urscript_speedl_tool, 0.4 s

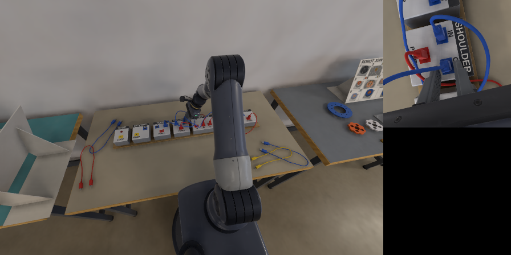R -35 687 554, -44 89 -11, -25 0 97, 23. Base. Head -10 54. Camera 770, 0 81 59, 100 0 0

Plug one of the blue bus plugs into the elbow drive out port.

speedl(in_tool([-0.005, -0.030, -0.152, -0.17, 0.01, 0.30]), a=5)
rq_move(202)
set_base([0.000, 0.000, 0.000])
set_head([0.00, 0.00])
